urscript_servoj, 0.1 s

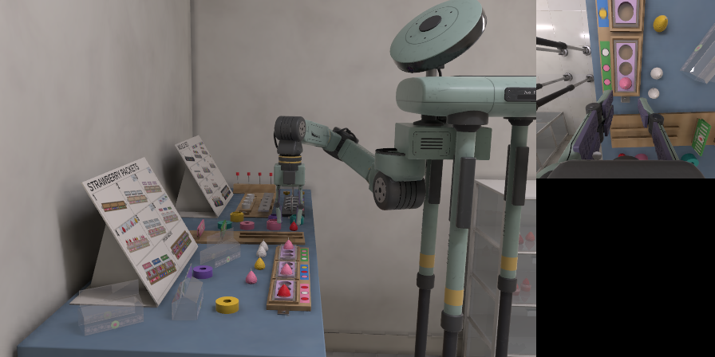R joints 73 102 -64 136 117 -99 -22, 523 -7 106, 0 0 -100, 100 0 0, 40. Torso joints 592. Base. Camera 491 1388 447, 6 -98 -16, -100 -7 1
servoj([1.2654, 1.7761, -1.1110, 2.3680, 2.0455, -1.7242, -0.3820])
rq_move(170)
set_torso([0.592])
set_base([0.000, 0.000, 0.0000])

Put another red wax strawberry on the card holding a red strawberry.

servoj([1.4020, 1.7924, -1.0984, 2.3510, 2.0662, -1.7302, -0.5273])
rq_move(162)
